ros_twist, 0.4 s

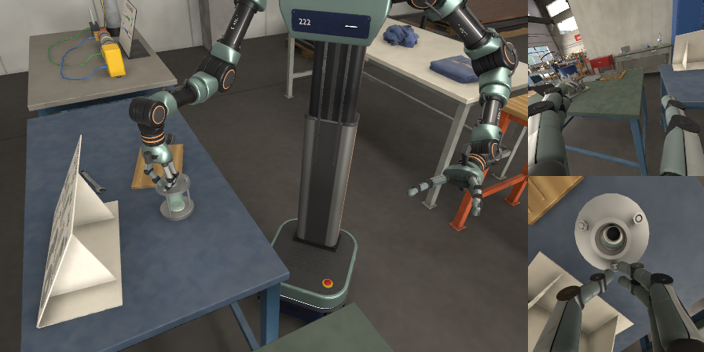R 550 -356 141, 0 0 -100, 0 100 0, 3, tips 0 -11 146, 12 9 147, -12 10 146. L 468 381 247, 91 -40 -7, -41 -87 -28, 126, tips 0 75 145, 12 -74 147, -12 -74 147. Base. Camera 1235 228 808, -75 -29 -60, -36 93 0

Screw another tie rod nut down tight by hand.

right_twist: {linear: {x: 0.000, y: 0.002, z: -0.031}, angular: {x: 0.00, y: 0.00, z: 0.18}}
right_gripper: {position: 0.004}
right_thumb: {thumb_x: 0.000, thumb_y: 0.000, thumb_z: 0.000}
right_index: {index_x: 0.000, index_y: 0.000, index_z: 0.000}
right_middle: {middle_x: 0.000, middle_y: 0.000, middle_z: 0.000}
left_twist: {linear: {x: 0.000, y: 0.000, z: 0.000}, angular: {x: 0.00, y: 0.00, z: 0.00}}
left_gripper: {position: 0.126}
left_thumb: {thumb_x: 0.000, thumb_y: 0.000, thumb_z: 0.000}
left_index: {index_x: 0.000, index_y: 0.000, index_z: 0.000}
left_middle: {middle_x: 0.000, middle_y: 0.000, middle_z: 0.000}
cmd_vel: {linear: {x: 0.000, y: 0.000}, angular: {z: 0.000}}
